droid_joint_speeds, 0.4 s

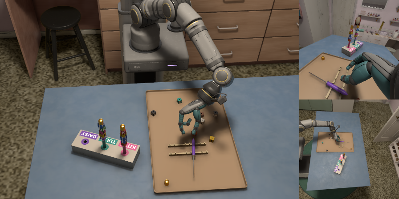R joints -28 50 -2 66 129 -70 -22, 624 110 925, 57 -8 -82, -14 -99 0, 12, tips 13 22 105, 13 56 105, 5 37 62. Torso joints 514. Base. Camera 1371 -81 1852, -70 5 -71, 8 100 0

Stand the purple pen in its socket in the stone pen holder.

[-0.01, 0.16, 0.03, -0.16, 0.02, -0.07, -0.01, 0.86, 0.000, 0.000, 0.000, 0.000, 0.000, 0.000, 0.000, 0.000, 0.000, 0.000, 0.000, 0.000, 0.000]
